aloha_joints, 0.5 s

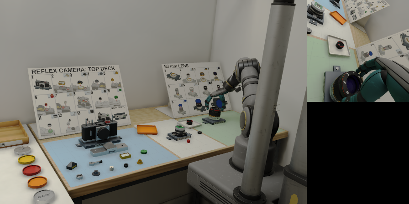R joints 35 53 -15 56 51 77 -103, 520 -277 71, 0 0 -100, 71 70 0, 60, tips 13 3 104, 18 76 106, 3 75 105. Torso joints 474. Base. Camera -487 790 499, 80 -54 -28, -55 -84 6
[0.604, 0.931, -0.269, 0.981, 0.887, 1.343, -1.799, 0.75, 0.013, 0.003, 0.104, 0.018, 0.076, 0.106, 0.003, 0.075, 0.105, 0.474, 0.000, 0.000, 0.000]

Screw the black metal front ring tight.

[0.640, 1.026, -0.241, 0.812, 0.855, 1.483, -1.863, 0.43, 0.014, 0.032, 0.101, 0.017, 0.058, 0.104, 0.004, 0.064, 0.104, 0.473, 0.000, 0.000, 0.000]
